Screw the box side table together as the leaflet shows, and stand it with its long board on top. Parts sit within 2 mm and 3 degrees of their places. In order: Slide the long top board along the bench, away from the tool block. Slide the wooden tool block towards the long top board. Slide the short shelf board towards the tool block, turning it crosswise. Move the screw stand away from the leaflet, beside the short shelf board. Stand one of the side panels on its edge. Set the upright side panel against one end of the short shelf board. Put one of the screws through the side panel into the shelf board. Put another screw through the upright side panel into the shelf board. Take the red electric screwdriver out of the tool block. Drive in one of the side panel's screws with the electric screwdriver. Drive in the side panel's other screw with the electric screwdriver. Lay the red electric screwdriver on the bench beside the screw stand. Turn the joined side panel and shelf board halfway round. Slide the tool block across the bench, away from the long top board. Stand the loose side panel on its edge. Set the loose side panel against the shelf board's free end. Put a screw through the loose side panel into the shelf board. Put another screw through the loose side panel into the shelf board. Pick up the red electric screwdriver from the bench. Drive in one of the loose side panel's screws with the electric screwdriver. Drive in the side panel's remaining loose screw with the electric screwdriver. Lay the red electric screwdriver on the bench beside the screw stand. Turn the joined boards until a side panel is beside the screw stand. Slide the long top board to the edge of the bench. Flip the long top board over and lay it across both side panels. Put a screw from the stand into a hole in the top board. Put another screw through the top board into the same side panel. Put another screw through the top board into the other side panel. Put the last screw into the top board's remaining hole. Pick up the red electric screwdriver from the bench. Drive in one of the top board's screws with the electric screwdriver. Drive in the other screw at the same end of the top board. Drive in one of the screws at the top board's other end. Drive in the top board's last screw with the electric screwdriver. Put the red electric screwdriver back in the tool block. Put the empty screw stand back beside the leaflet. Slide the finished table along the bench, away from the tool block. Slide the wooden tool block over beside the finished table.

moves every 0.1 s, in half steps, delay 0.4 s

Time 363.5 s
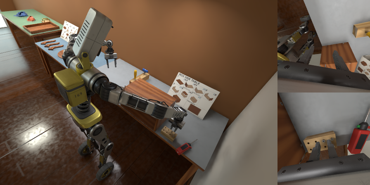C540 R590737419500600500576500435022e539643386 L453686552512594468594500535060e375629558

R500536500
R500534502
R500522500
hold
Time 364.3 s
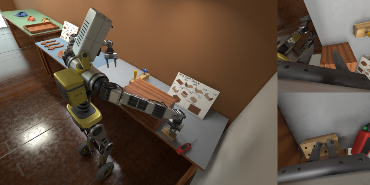C540 R590745419500600500576500435022e539648390 L453686552513594468594500535060e375629558

hold
R500502500500500500497
hold
R500502500500500500497
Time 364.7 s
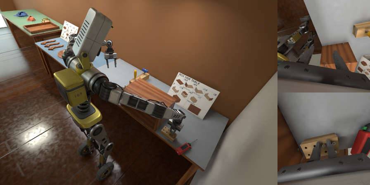C540 R590745419500600500576500435016e539648390 L453686552513594468594500535060e375629558

hold
R500502500500500500497
hold
hold
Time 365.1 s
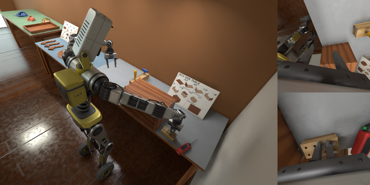C540 R590745419500600500576500435010e539648390 L453686552513594468594500535060e375629558

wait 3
R500484500
R500460500
R500432500
R500416504
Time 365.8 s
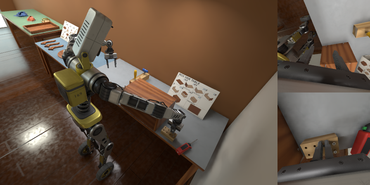C540 R591745419500600500576500435009e539648390 L453686552513594468594500535060e375629558

R499406518500502502500
R497402532498502504500
R495402542496502504500
R492404544
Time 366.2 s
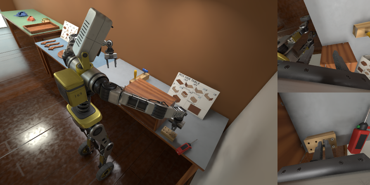C540 R590732420500600500576500435009e539641384 L453686552512594468594500535060e375629558

R490406549498502504500e505464514 Le500500498
R483410555
R479414560498502504500
R473420566500502504500
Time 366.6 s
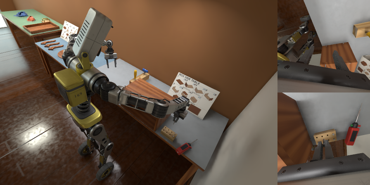C540 R590714426499600498575500434009e539636383 L453686552512594468594500535060e375629558

R466430571500502504500
R459440579500502504500
R451452582
R447462584502500504500
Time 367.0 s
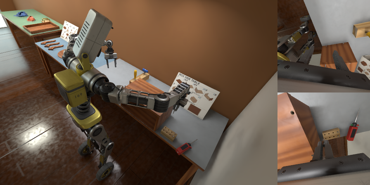C540 R586695438496600497574501432009e540629387 L453686552512594468594500535060e375629558

R443472586
R439480587e502478554
R437488585
R435494585502500500500
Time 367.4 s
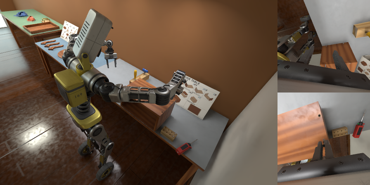C540 R575682458494600498573503432009e541623397 L453686552512594468594500535060e375629558

R435502585
R435504585
R433506585502498498500
R433508583
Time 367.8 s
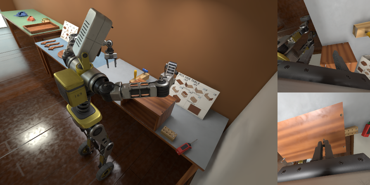C540 R562678476493600498573504432009e541620409 L453686552512594468594500535060e375628558

R433512583502498498500
R433512583
R433514583500500496500
R433516581500500496500
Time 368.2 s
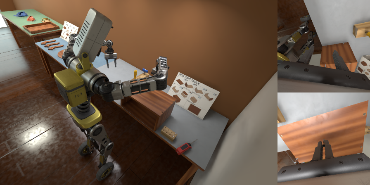C540 R548680495494600499574503432009e539620424 L453686552512594468594500535060e375628558

R433516581502498496500
R435518581502498496500e451506578
R435518581500498496500
R438518577500498496500
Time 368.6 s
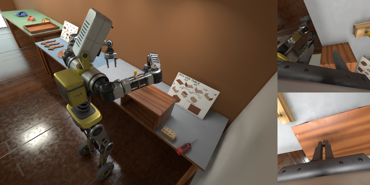C540 R534683512496600499574502433009e533621441 L453686552512594468594500535060e375628558

R453524556
R473530532502500498500
R491520513
hold
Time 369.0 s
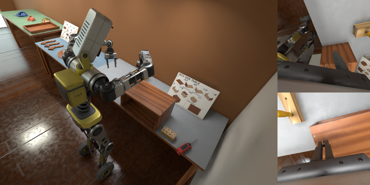C540 R520686530499600499575500434009e521623458 L453686552512594468594500535060e375628558

hold
hold
R502506500
R502512500
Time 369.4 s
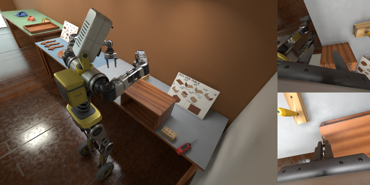C540 R516691534500600500575500434009e517626463 L453686552512594468594500535060e375628558

R500518500
R500520500
R500522500
R500522500
R500520500
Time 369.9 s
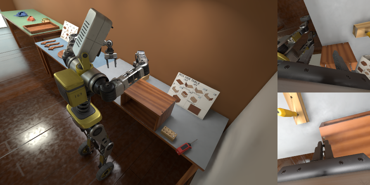C540 R516692534500600500575500434009e518627463 L453686552512594468594500535060e375629558

R500516500
R500510500
R500504500500500500514
hold
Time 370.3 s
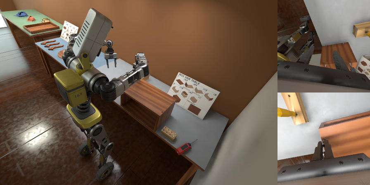C540 R516697534500600500575500434009e517630463 L453686552512594468594500535060e375629558

hold
hold
hold
hold
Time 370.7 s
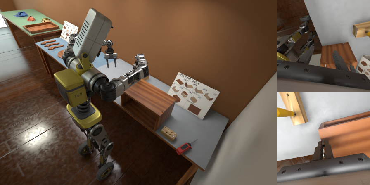C540 R516699534500600500575500434023e517631463 L453686552512594468594500535060e375629558

R500490500
R502476496
R512464479
R526460456
R542470431500498502500
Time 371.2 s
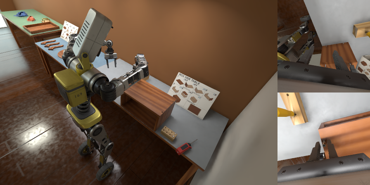C540 R516699534500600500575500434023e517630463 L453686552512594468594500535060e375629558

R551482414
R556490408
R556490408498498502500
R556492406
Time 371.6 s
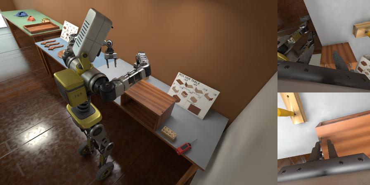C540 R520691528500600500575500434023e525625454 L453686552513594468594500535060e375629558

R558492406
R558492408e525486412
R558494408498498500500e519490411
R556494408
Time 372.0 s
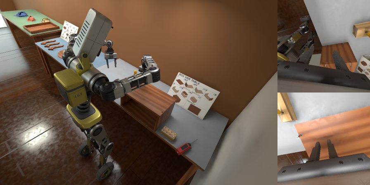C540 R532689508499600500576501435023e537622434 L453686552513594468594500535060e375629558

R558496406
R560500407498500500500
R558502408496500498500
R557504410
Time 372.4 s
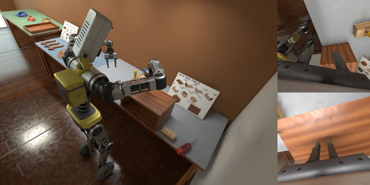C540 R544687488499600499577501436023e541620415 L453686552513594468594500535060e375628558

R559508411
R560514409498500498500e489508435
R560518409
R557522412498500496500
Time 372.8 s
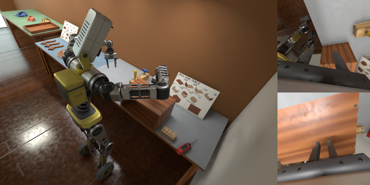C540 R556687468499600498577499436023e541623397 L453686552513594468594500535060e375629558

R557532412
R555540416498500498500
R553548418498500498500
R548558424
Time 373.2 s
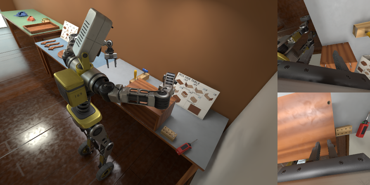C540 R569690449500600498577498436023e538626383 L453686552513594468594500535060e375628558

R544568429500502498500
R537578437
R533584442502502498500
R528590448504500500500
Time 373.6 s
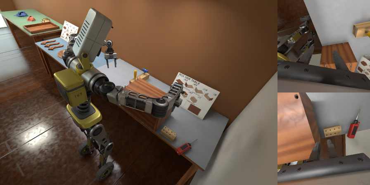C540 R580699430502600497577496436023e536630376 L453686552513594468594500535060e375628558

R522594456504500502500e508520521
R517598461504502502500
R515592467502502502500
R508560481502500502500
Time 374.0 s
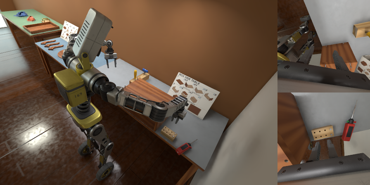C540 R588717417502600498576497435023e536635375 L453686552513594468594500535060e375628558

R502520494
hold
hold
hold
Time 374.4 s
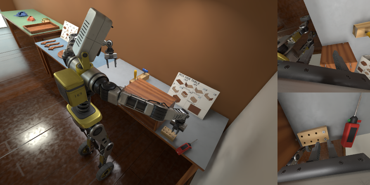C540 R591736409500600499576500435023e538642382 L453686552512594468594500535060e375628558

hold
R500516500
R500530500
R500538502
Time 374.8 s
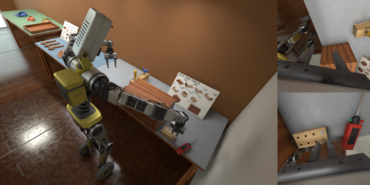C540 R591737409500600500576500435023e538642382 L453686552512594468594500535060e375628558

R500534502
R500522500
hold
hold
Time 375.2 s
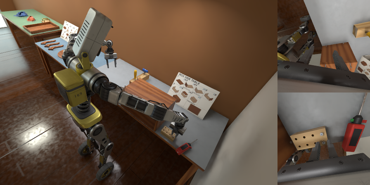C540 R591742409500600500576500435023e538645384 L453686552512594468594500535060e375628558

hold
R500504500500500500497
hold
R500502500500500500497
hold
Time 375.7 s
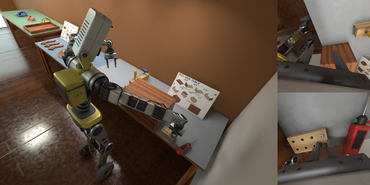C540 R591745409500600500576500435023e538646386 L453686552513594468594500535060e375628558

R498502500500500500497
hold
R498502500500500500497
hold
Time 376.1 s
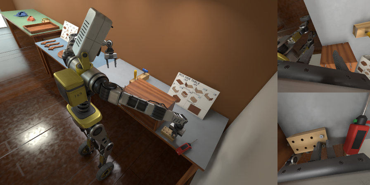C540 R591745409500600500576500435016e538646386 L453686552512594468594500535060e375628558

R500502498500500500497
hold
hold
hold
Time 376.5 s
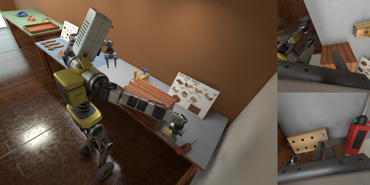C540 R591745409500600500576500435010e538646386 L453686552512594468594500535060e375628558

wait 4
R500486498
R500466498
R500440500
R500424506
R501424532
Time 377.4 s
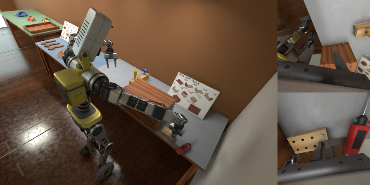C540 R591744409500600500576500435009e538646385 L453686552512594468594500535060e375628558

R505432561502500500500
R506436577
R506434577
R506432575500500498500e513474533
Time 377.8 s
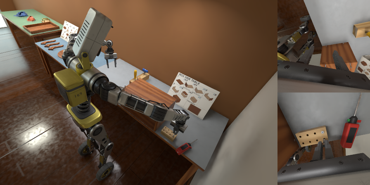C540 R591731410501600500576500435009e537640380 L453686552512594468594500535060e375628558

R506430571e509470537
R506428571
R506428569500500498500
R504428571
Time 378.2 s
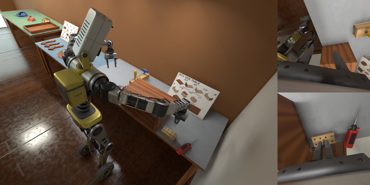C540 R593715427501600501576500435009e539634385 L453686552512594468594500535060e375628558

R504430571
R502434576500502500500
R497442580498502500500 L500500500
R491460586498502502500
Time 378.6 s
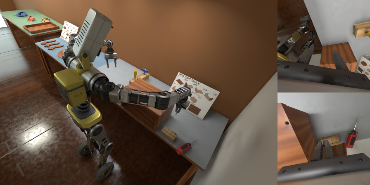C540 R594700442503600501576499435009e541628394 L453686552512594468594500535060e375628558

R487480585500500504500
R487508561500500504500
R491526533
R497522512
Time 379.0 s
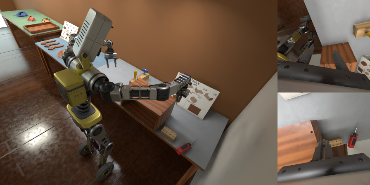C540 R594687459502600500575499434009e542624408 L453686552512594468594500535060e375628558

hold
hold
hold
R502506498
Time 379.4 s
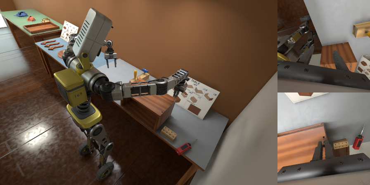C540 R592690469500600500575500434009e542627417 L453686552512594468594500535060e375628558

R502512498
R500518498
R500520498
R500522498
R500522500
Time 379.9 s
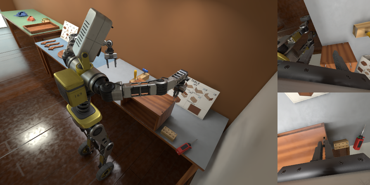C540 R592691468500600500575500434009e542627417 L453686552512594468594500535060e375628558

R500520502
R500518500
R500510500
R500504500500500500514
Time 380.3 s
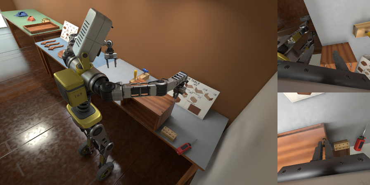C540 R592696468500600500575500434009e542629417 L453686552512594468594500535060e375628558

hold
hold
hold
hold
